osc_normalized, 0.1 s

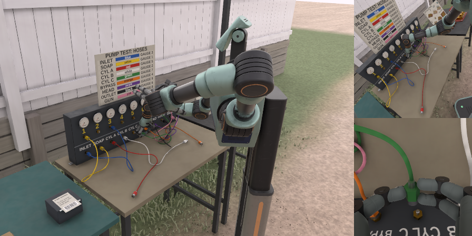R 500 -517 70, 18 -15 -97, 66 75 0, 13, tips 0 -17 129, 12 13 129, -12 13 130. L 353 99 553, 4 -94 -34, -91 11 -40, 126, tips 0 102 126, 12 -103 129, -12 -103 129. Base. Camera 282 1192 981, 0 -91 -42, -100 -2 3

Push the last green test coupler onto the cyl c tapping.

[0.047, -0.033, -0.019, -0.001, 0.000, 0.006, 1.00, 0.000, 0.007, -0.003, 0.000, 0.000, 0.000, 0.000, 0.000, 0.000, 0.003, -0.001, -0.001, 0.000, 0.000, 0.000, -1.00, 0.000, 0.000, 0.000, 0.000, 0.000, 0.000, 0.000, 0.000, 0.000, 0.000, 0.000, 0.000]
